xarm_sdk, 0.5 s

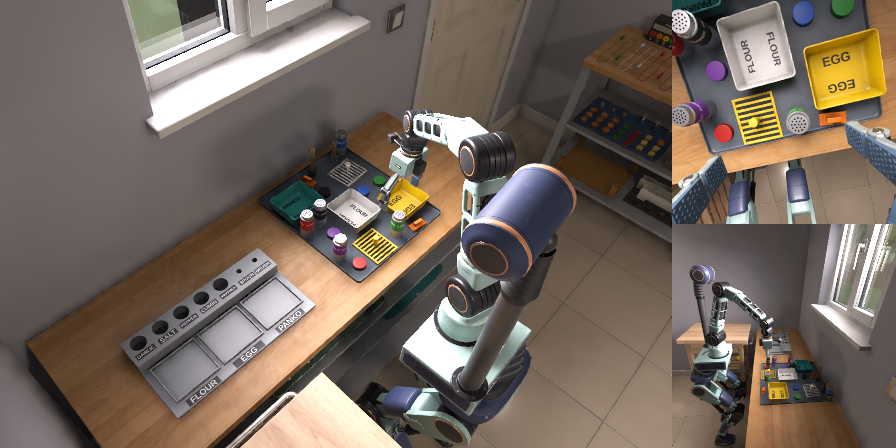R 399 -192 195, 4 5 -100, -1 -100 -5, 138. Base. Camera -187 792 1364, 42 -50 -76, -74 -67 4
arm.set_servo_cartesian([399.2, -191.9, 195.5, -177.4, -2.3, -0.9])
arm.set_gripper_position(849)
base.move(0.0, 0.0, 0.0)

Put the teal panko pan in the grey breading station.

arm.set_servo_cartesian([518.5, -171.0, 172.4, -173.6, -6.5, -2.3])
arm.set_gripper_position(410)
base.move(-0.1, 0.0, 0.0)
